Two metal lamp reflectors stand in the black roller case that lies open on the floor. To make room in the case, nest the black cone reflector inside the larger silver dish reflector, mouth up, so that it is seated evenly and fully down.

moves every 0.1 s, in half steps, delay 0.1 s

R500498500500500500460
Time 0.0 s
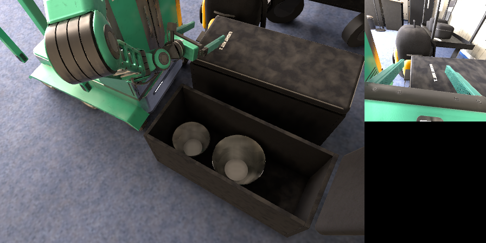C561 R504683445561533573577499436128e443581337

R496500491499502504460
R492502475499504511460
R484506454499508521500
R479510435497512530500
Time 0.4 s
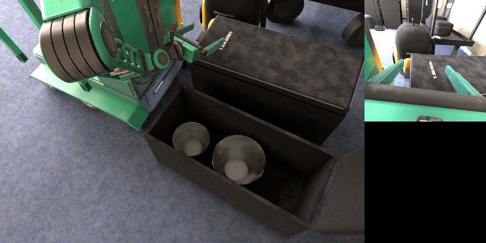C561 R503684440560538570575505434128e442577335

R477510423496514534500
R476512421496516534500
R476514420496518534460
R476514420494518533460
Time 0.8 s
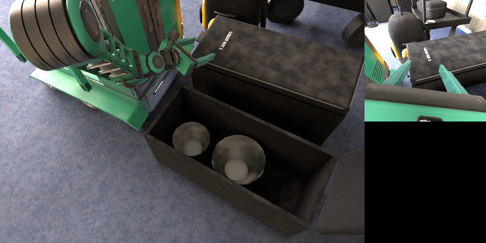C561 R498687423556555562563521425071e440562331

R477516419494520533460
R477520419494522533480
R478524421493524531500
R477526423493524529500
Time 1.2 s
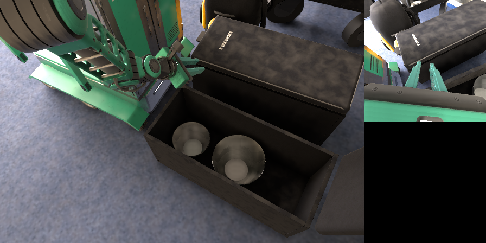C561 R493691406551570551543531415028e441550330

R477530427493524529500
R480532429493526529500
R481536433490528527500
R479540433490528525500
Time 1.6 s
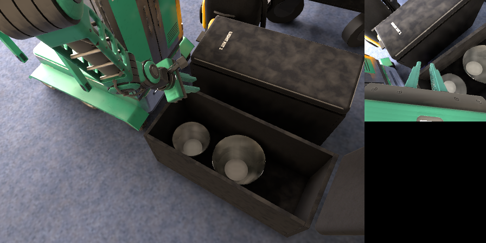C561 R489698390543582538519533408028e442545330

R480544437490528525500
R481548441489528523500
R484556446487530522500
R483562451487532522500
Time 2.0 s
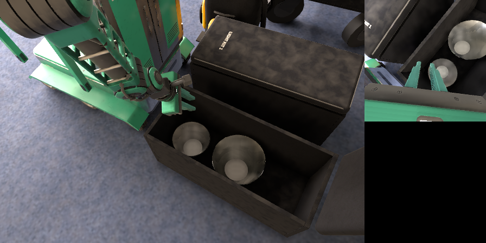C561 R485709377535591523494527404028e446548330

R485566456486532520500
R484572461486532518500
R486578469486532518500
R487586472484532517500
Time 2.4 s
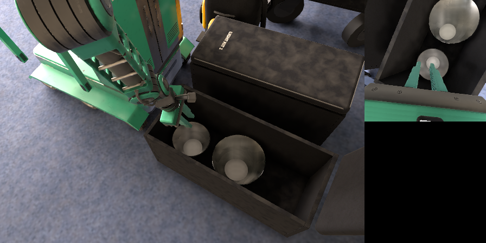C561 R482723369527596509471518406028e449555332

R488586478483530515500
R490582486485528512500
R492570494488524509500
R493546498491516506500
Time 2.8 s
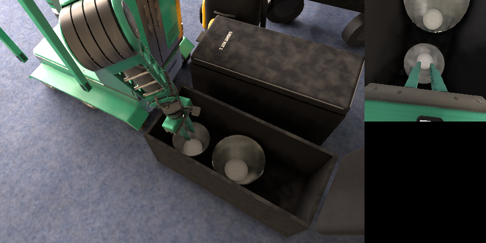C561 R480743365517598493448503415028e455575338

R496526501493508504500
R500508500
hold
R498498500500500500500
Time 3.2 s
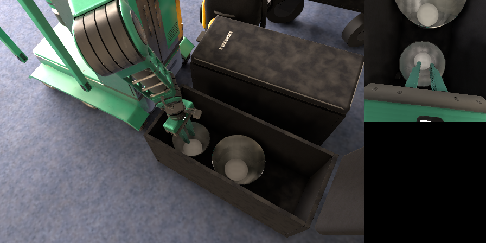C561 R480746364515598490445500416028e456579339

hold
hold
hold
hold
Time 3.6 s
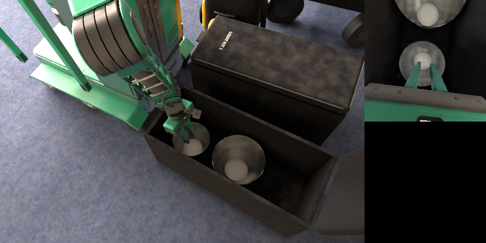C561 R479746365515598490445500417028e456579339

hold
R505514505
R510532508500500498500e518542522
R510550508
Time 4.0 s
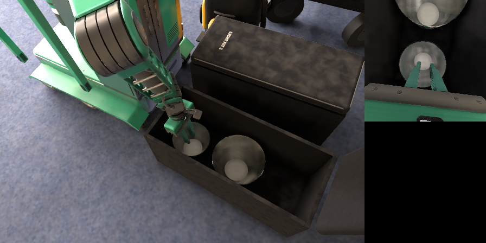C561 R480750365515598490445500416028e457582341

R506554507500500498540
R503544503500500500540
R500530502498500500540
R500514500498500500540
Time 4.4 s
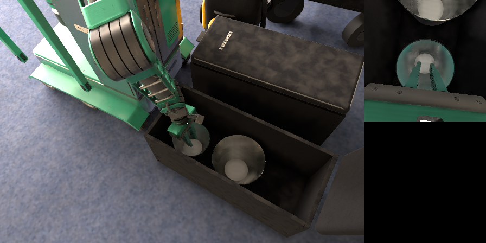C561 R481760366516598490445500417039e458591345

R498506500500500500540
R500502500500500498540
R498500500500500498540
R498498500500500500540
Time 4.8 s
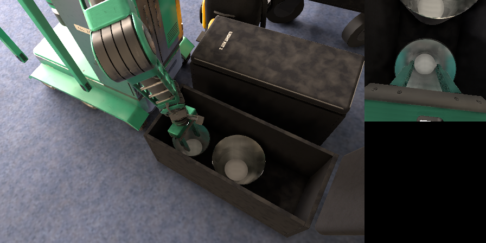C561 R481761366516598489445500417068e457592345

R500498500500500500540
R502498501500500500540
R500498500
hold
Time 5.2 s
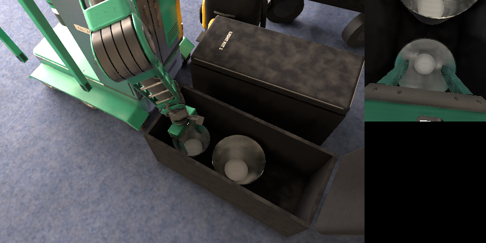C561 R481761366516598490445500417102e458592345

hold
hold
hold
hold
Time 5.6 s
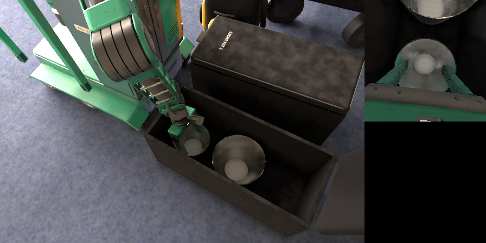C561 R481761366516598490445500417103e458592345

R500482500
R500462500
R500440500
R500422500
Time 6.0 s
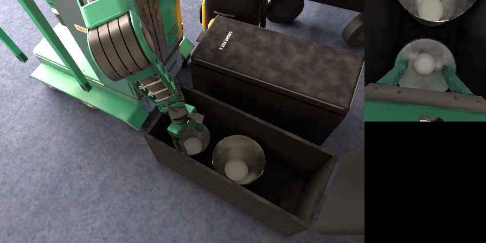C561 R481754366516598489445500417104e457586342

R504408499e513430476
R509398496e517418477
R523400486e522416482
R536412479e526422489
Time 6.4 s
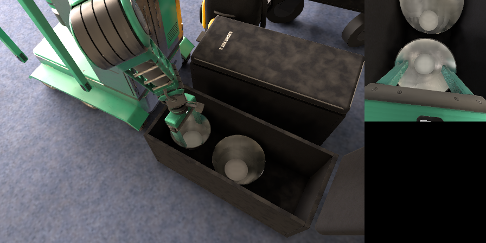C561 R484733365516598489445500417104e459568337

R537436476
R531460482
R516482492
R507492496
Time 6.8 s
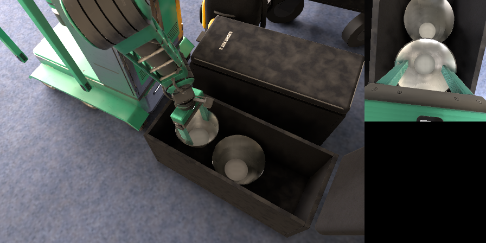C561 R490724361516598489445500417104e462558336

hold
hold
hold
hold
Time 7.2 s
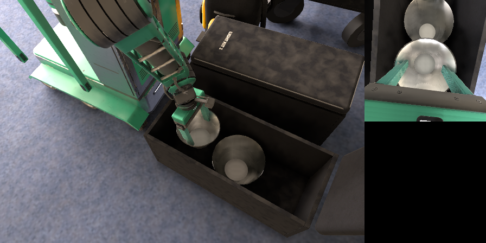C561 R490724361516598489445500417104e462558336

hold
hold
hold
hold
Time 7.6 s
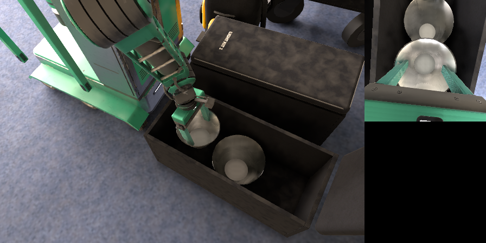C561 R490724361516598489445500417104e462558336

R515488492
R532480481
R556474467
R572476457
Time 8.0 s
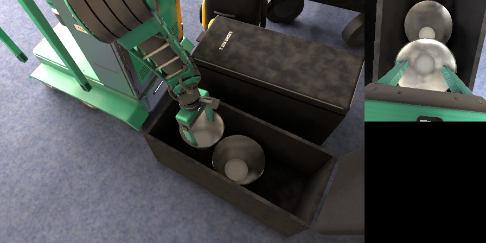C561 R497721357516598490445500417104e465554336

R582488450
R586502447
R580520451
R577538452
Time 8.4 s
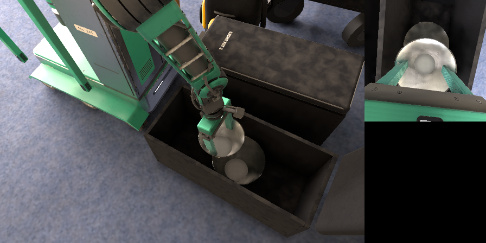C561 R515722346516598490445500417104e473554340

R563560463
R550574471
R529584482
R513586493
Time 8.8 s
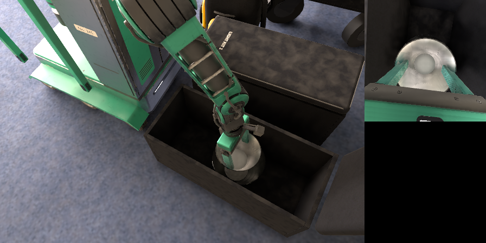C561 R526738339515598490445500417104e479571346

R501576498
R500568500
R498556500
R497542503
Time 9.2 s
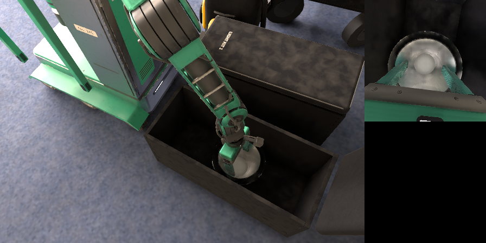C561 R526754339515598490445500417104e479587353

R498528500
R499518502
R500508500
R499504502
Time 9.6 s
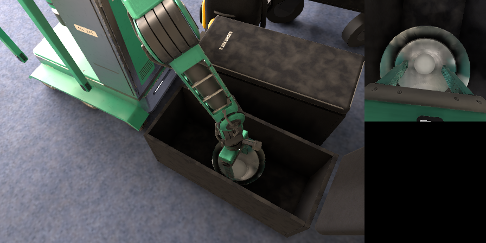C561 R526760339516598490445500417104e479592356

R500500500
hold
hold
hold
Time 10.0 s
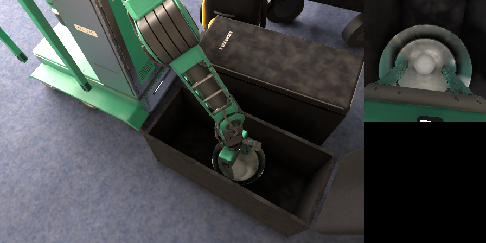C561 R526760339516598489445500417104e479593356

hold
hold
hold
R498498500500500500475
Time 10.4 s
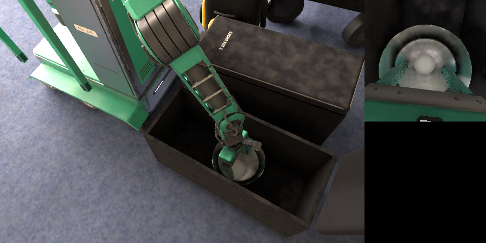C561 R526760339516598489445500417104e479593356

R498496500
R498494500
hold
hold
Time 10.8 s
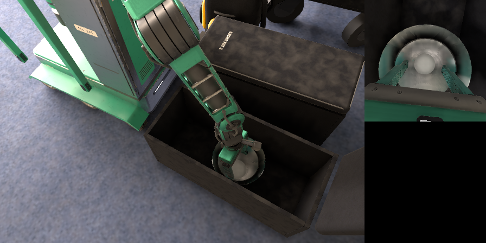C561 R526760339516598489445500417081e479592356

R500494502
R500490502
R499472502
R499450502500500498500e510468489
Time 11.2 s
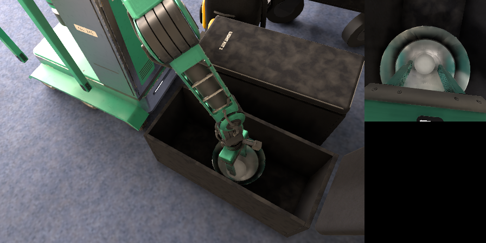C561 R526757339516598490445500417079e479590354

R500420500497500497500
R498400500495500495540
R494388500490500492540
R491384504487500491540
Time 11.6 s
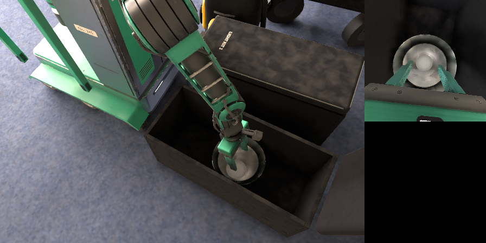C561 R526737339520597485445498417079e478570345

R484384508482500486540
R476388512479500483540
R468402519476502479522e482454484
R462414522474502478500
